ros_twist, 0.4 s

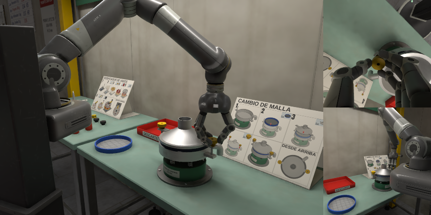R 345 -478 194, 0 0 -100, -19 98 0, 32, tips 0 -25 174, 30 13 173, 0 30 178, -30 13 173. Base. Camera -535 -652 542, 89 38 -25, 39 -92 -2

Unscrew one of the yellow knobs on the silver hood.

twist: {linear: {x: 0.000, y: 0.000, z: -0.001}, angular: {x: 0.00, y: 0.00, z: 1.88}}
gripper: {position: 0.016}
thumb: {thumb_x: 0.000, thumb_y: 0.000, thumb_z: 0.000}
index: {index_x: 0.000, index_y: 0.000, index_z: 0.000}
middle: {middle_x: 0.000, middle_y: -0.003, middle_z: -0.002}
ring: {ring_x: 0.000, ring_y: 0.000, ring_z: 0.000}
cmd_vel: {linear: {x: 0.000, y: 0.000}, angular: {z: 0.000}}
